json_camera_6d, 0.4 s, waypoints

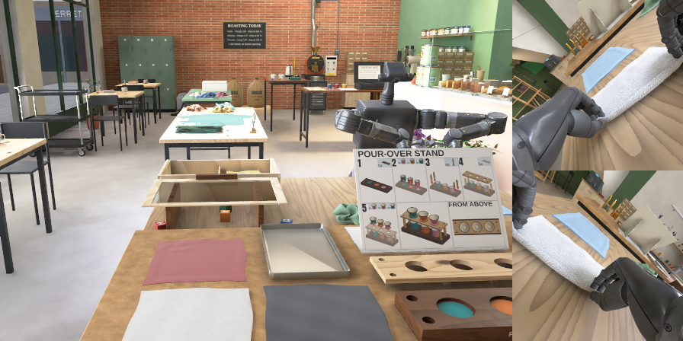R 725 35 2057, 1 100 1, 11 0 -99, 2, tips 15 37 124, 21 54 126, 3 55 125, -13 55 122, -29 55 110. L 930 34 2060, 0 100 0, 9 0 100, 0, tips 15 -41 124, 22 -56 127, 4 -54 125, -13 -54 121, -29 -56 110. Base. Camera 1391, 0 -97 -26
{"right": {"position": [0.725, 0.035, 2.057], "rotation": [0.994, -0.008, 0.112, 0.112, 0.005, -0.994], "gripper": 0.002, "thumb": [0.015, 0.037, 0.124], "index": [0.021, 0.054, 0.126], "middle": [0.003, 0.055, 0.125], "ring": [-0.013, 0.055, 0.122], "little": [-0.029, 0.055, 0.110]}, "left": {"position": [0.930, 0.034, 2.060], "rotation": [-0.996, -0.001, 0.089, 0.089, 0.003, 0.996], "gripper": 0.000, "thumb": [0.015, -0.041, 0.124], "index": [0.022, -0.056, 0.127], "middle": [0.004, -0.054, 0.125], "ring": [-0.013, -0.054, 0.121], "little": [-0.029, -0.056, 0.110]}, "base": [0.000, 0.000, 0.000]}

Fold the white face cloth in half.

{"right": {"position": [0.725, 0.035, 2.056], "rotation": [0.994, -0.008, 0.112, 0.112, 0.005, -0.994], "gripper": 0.028, "thumb": [0.015, 0.026, 0.124], "index": [0.021, 0.068, 0.126], "middle": [0.004, 0.068, 0.125], "ring": [-0.013, 0.068, 0.121], "little": [-0.028, 0.070, 0.109]}, "left": {"position": [0.930, 0.035, 2.060], "rotation": [-0.996, 0.000, 0.089, 0.089, 0.003, 0.996], "gripper": 0.029, "thumb": [0.015, -0.025, 0.124], "index": [0.021, -0.068, 0.125], "middle": [0.004, -0.068, 0.125], "ring": [-0.012, -0.068, 0.122], "little": [-0.027, -0.070, 0.109]}, "base": [0.000, 0.000, 0.000]}
